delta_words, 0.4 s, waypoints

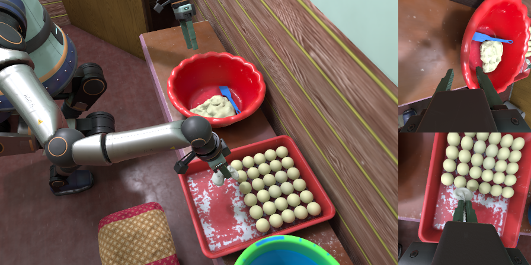R 65 735 393, 34 94 6, 40 -9 -91, 4. L -34 691 888, 24 85 -46, 39 -52 -76, 46. Camera 838, -1 81 59, 100 1 0

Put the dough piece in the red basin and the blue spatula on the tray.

R left 9 up 66 away 83 tipnear 16 ccw 20 tipright 1 open 3 L right 0
